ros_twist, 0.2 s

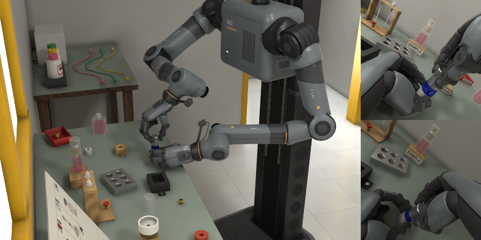R 489 17 87, 0 -2 -100, 95 -30 0, 16, tips 17 31 123, 25 63 124, 6 62 124, -14 43 56. L 492 25 35, 24 -91 -33, -97 -25 -1, 19, tips 16 -25 123, 25 -61 125, 6 -61 124, -14 -43 56. Base. Camera 1180 1387 884, -45 -78 -43, -86 51 -1

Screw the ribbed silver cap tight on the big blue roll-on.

right_twist: {linear: {x: 0.000, y: 0.000, z: 0.000}, angular: {x: 0.00, y: 0.00, z: 0.00}}
right_gripper: {position: 0.001}
right_thumb: {thumb_x: -0.001, thumb_y: -0.044, thumb_z: 0.015}
right_index: {index_x: 0.005, index_y: 0.023, index_z: 0.009}
right_middle: {middle_x: 0.000, middle_y: 0.024, middle_z: 0.008}
right_ring: {ring_x: 0.000, ring_y: 0.000, ring_z: 0.000}
left_twist: {linear: {x: 0.000, y: 0.000, z: 0.000}, angular: {x: 0.00, y: 0.00, z: 0.00}}
left_gripper: {position: 0.004}
left_thumb: {thumb_x: 0.000, thumb_y: 0.000, thumb_z: 0.000}
left_index: {index_x: 0.000, index_y: 0.000, index_z: 0.000}
left_middle: {middle_x: 0.000, middle_y: 0.000, middle_z: 0.000}
left_ring: {ring_x: 0.000, ring_y: 0.000, ring_z: 0.000}
cmd_vel: {linear: {x: 0.000, y: 0.000}, angular: {z: 0.00}}
